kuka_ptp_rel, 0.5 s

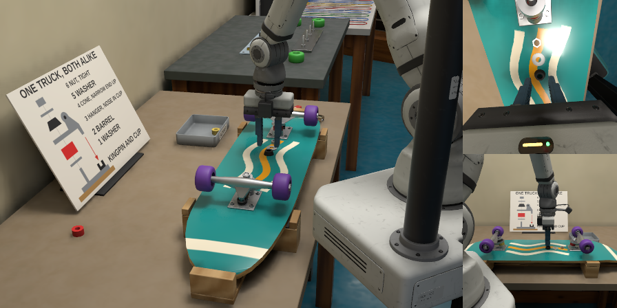R joints -19 27 124 0 28 59, 465 136 929, 1 0 -100, -64 -77 -1, 31. Torso joints 553. Base. Camera -651 718 1489, 83 -36 -43, -41 -91 -3

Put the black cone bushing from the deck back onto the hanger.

PTP_REL {A1 0.13, A2 2.48, A3 0.16, A4 -0.04, A5 -2.66, A6 -0.09}
